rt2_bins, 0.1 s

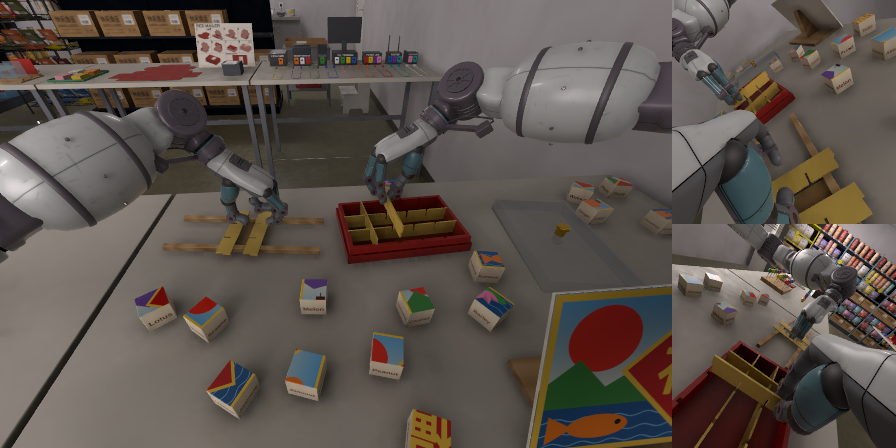R 740 -315 75, 1 12 -99, 17 98 12, 0, tips 22 50 152, 30 67 154, 7 67 153. L 787 -25 31, 0 0 -100, 36 93 0, 20, tips 24 -30 134, 25 -86 136, 9 -55 93. Base. Camera 267 -29 429, 73 -25 -63, -33 -94 0

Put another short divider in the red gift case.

0 128 128 127 128 128 128 255 128 128 128 128 128 128 128 128 128 128 128 126 128 128 128 212 128 128 128 128 128 128 128 128 128 128 128 128
